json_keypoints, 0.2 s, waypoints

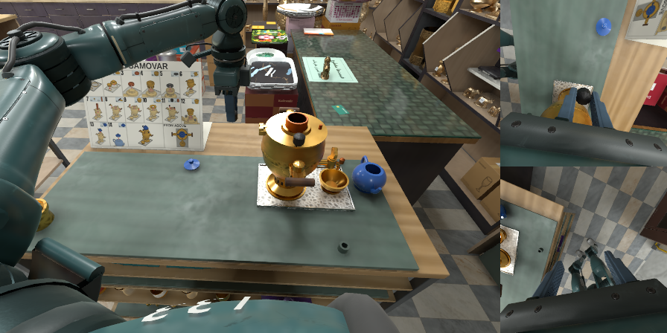R 336 -288 311, -1 0 -100, -57 -82 0, 72. L 545 270 246, 1 1 -100, 95 30 1, 25. Base. Head 23 44. Camera 105 32 543, 66 28 -70, 39 -92 0
{"right": {"points": [336.2, -288.3, 431.4, 361.6, -250.4, 311.3, 309.5, -326.1, 311.6]}, "left": {"points": [544.4, 269.1, 365.6, 566.4, 276.5, 245.7, 523.8, 263.3, 245.4]}, "base": [0.0, 0.0, 0.000], "head": [0.406, 0.769]}

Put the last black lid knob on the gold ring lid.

{"right": {"points": [336.1, -288.3, 431.4, 361.4, -250.5, 311.3, 309.4, -326.1, 311.5]}, "left": {"points": [571.0, 224.7, 383.5, 591.6, 235.8, 263.9, 553.4, 216.5, 263.2]}}
